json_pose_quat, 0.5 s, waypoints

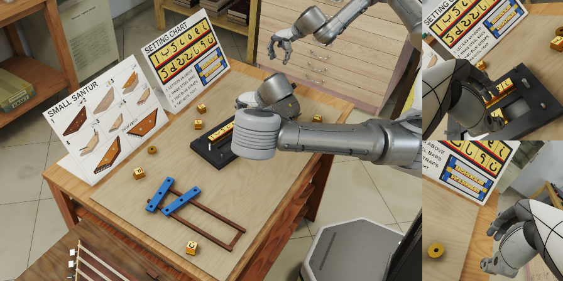R 623 -257 963, 0 -1 -100, 96 -29 0, 40, tips 14 23 134, 26 79 135, 7 79 135, -11 43 71. L 579 84 919, -1 0 -100, -96 29 0, 38, tips 14 -24 134, 26 -78 136, 7 -78 136, -11 -44 65. Base. Camera 163 1063 1843, 36 -62 -70, -86 -50 0
{"right": {"position": [0.623, -0.257, 0.963], "rotation": [0.003, 0.804, 0.595, -0.001], "gripper": 0.040, "thumb": [0.014, 0.023, 0.134], "index": [0.026, 0.079, 0.135], "middle": [0.007, 0.079, 0.135], "ring": [-0.011, 0.043, 0.071]}, "left": {"position": [0.579, 0.084, 0.919], "rotation": [0.003, 0.596, -0.803, 0.000], "gripper": 0.038, "thumb": [0.014, -0.024, 0.134], "index": [0.026, -0.078, 0.136], "middle": [0.007, -0.078, 0.136], "ring": [-0.011, -0.044, 0.065]}, "base": [0.000, 0.000, 0.000]}

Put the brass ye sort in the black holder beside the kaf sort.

{"right": {"position": [0.623, -0.258, 0.963], "gripper": 0.041}, "left": {"position": [0.484, -0.094, 0.906], "rotation": [0.001, 0.667, -0.745, -0.001], "gripper": 0.040, "thumb": [0.014, -0.023, 0.134], "index": [0.026, -0.078, 0.135], "middle": [0.007, -0.079, 0.136], "ring": [-0.011, -0.044, 0.071]}}
